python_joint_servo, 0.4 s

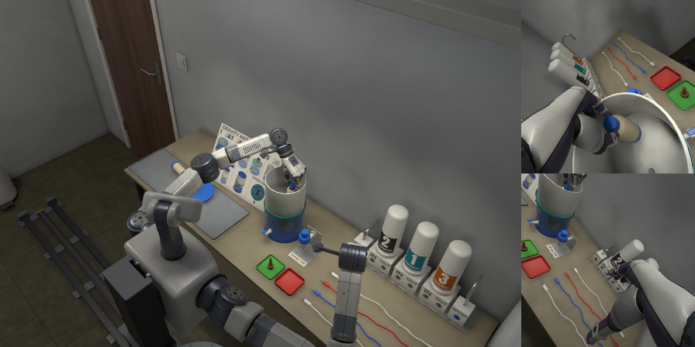R joints 56 78 -8 111 -83 101 -173, 419 -400 403, 0 0 -100, 92 39 0, 96, tips 15 -12 123, 21 106 124, 4 106 125, -13 107 122, -28 104 102. L joints 95 13 -74 44 113 -86 -59, 663 42 303, 0 0 -100, 4 100 0, 13, tips 15 -28 124, 15 -67 125, 6 -45 62, -10 -42 56, -22 -42 51. Torso joints 663. Base. Camera -320 -764 1519, 52 53 -67, 71 -71 -1
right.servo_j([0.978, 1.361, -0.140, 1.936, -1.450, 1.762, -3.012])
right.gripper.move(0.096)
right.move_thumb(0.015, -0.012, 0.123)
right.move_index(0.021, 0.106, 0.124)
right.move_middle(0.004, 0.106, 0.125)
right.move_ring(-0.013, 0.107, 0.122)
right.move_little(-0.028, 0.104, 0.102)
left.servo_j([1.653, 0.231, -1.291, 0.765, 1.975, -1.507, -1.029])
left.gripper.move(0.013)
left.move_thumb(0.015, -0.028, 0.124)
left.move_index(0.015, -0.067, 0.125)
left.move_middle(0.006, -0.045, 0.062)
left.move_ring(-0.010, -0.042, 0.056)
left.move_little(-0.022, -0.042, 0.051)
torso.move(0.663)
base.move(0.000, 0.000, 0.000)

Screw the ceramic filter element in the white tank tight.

right.servo_j([0.975, 1.363, -0.137, 1.938, -1.448, 1.760, -3.011])
left.servo_j([1.672, 0.281, -1.335, 0.860, 1.986, -1.427, -0.893])
left.gripper.move(0.016)
left.move_thumb(0.015, -0.026, 0.124)
left.move_index(0.016, -0.070, 0.125)
left.move_middle(0.006, -0.044, 0.063)
left.move_ring(-0.011, -0.042, 0.057)
left.move_little(-0.021, -0.041, 0.051)
